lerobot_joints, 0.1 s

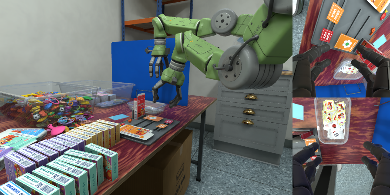R joints 3 -4 97 10 134 127 -138, 541 -219 201, 0 0 -100, 1 -100 0, 93, tips 18 -55 147, 18 55 147, -18 55 147, -18 -55 147. L joints -42 -19 45 86 27 -114 -77, 426 -54 101, 35 -8 -93, 85 44 28, 56, tips 18 41 147, 18 -31 147, -18 -32 147, -18 32 147. Torso joints 665. Base. Camera 98 622 269, 52 -83 -20, -85 -53 1
{"right_j1.pos": 2.5, "right_j2.pos": -4.3, "right_j3.pos": 96.5, "right_j4.pos": 9.6, "right_j5.pos": 134.4, "right_j6.pos": 127.3, "right_j7.pos": -138.3, "right_grip.pos": 74, "right_thumb_x.pos": 18.4, "right_thumb_y.pos": -54.8, "right_thumb_z.pos": 147.0, "right_index_x.pos": 18.4, "right_index_y.pos": 54.6, "right_index_z.pos": 146.6, "right_middle_x.pos": -18.4, "right_middle_y.pos": 54.6, "right_middle_z.pos": 146.6, "right_ring_x.pos": -18.4, "right_ring_y.pos": -54.8, "right_ring_z.pos": 146.7, "left_j1.pos": -42.0, "left_j2.pos": -19.5, "left_j3.pos": 45.2, "left_j4.pos": 86.0, "left_j5.pos": 27.5, "left_j6.pos": -114.2, "left_j7.pos": -77.1, "left_grip.pos": 45, "left_thumb_x.pos": 18.4, "left_thumb_y.pos": 40.9, "left_thumb_z.pos": 146.8, "left_index_x.pos": 18.4, "left_index_y.pos": -31.4, "left_index_z.pos": 146.9, "left_middle_x.pos": -18.4, "left_middle_y.pos": -31.6, "left_middle_z.pos": 146.9, "left_ring_x.pos": -18.4, "left_ring_y.pos": 31.6, "left_ring_z.pos": 146.8, "t1.pos": 665.3, "forward.pos": 0.0, "left.pos": 0.0, "turn_left.pos": 0.0}

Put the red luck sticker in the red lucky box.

{"right_j1.pos": 2.5, "right_j2.pos": -4.3, "right_j3.pos": 96.4, "right_j4.pos": 9.9, "right_j5.pos": 134.3, "right_j6.pos": 127.5, "right_j7.pos": -138.4, "right_grip.pos": 74, "right_thumb_x.pos": 18.4, "right_thumb_y.pos": -54.9, "right_thumb_z.pos": 147.0, "right_index_x.pos": 18.4, "right_index_y.pos": 55.3, "right_index_z.pos": 146.6, "right_middle_x.pos": -18.4, "right_middle_y.pos": 55.4, "right_middle_z.pos": 146.6, "right_ring_x.pos": -18.4, "right_ring_y.pos": -54.6, "right_ring_z.pos": 146.6, "left_j1.pos": -38.8, "left_j2.pos": -13.3, "left_j3.pos": 44.1, "left_j4.pos": 77.5, "left_j5.pos": 40.7, "left_j6.pos": -124.2, "left_j7.pos": -86.2, "left_grip.pos": 34, "left_thumb_x.pos": 18.4, "left_thumb_y.pos": 28.9, "left_thumb_z.pos": 146.8, "left_index_x.pos": 18.4, "left_index_y.pos": -27.4, "left_index_z.pos": 146.9, "left_middle_x.pos": -18.4, "left_middle_y.pos": -27.6, "left_middle_z.pos": 146.9, "left_ring_x.pos": -18.4, "left_ring_y.pos": 27.6, "left_ring_z.pos": 146.9, "t1.pos": 665.1, "forward.pos": -0.1, "left.pos": 0.0, "turn_left.pos": 0.0}
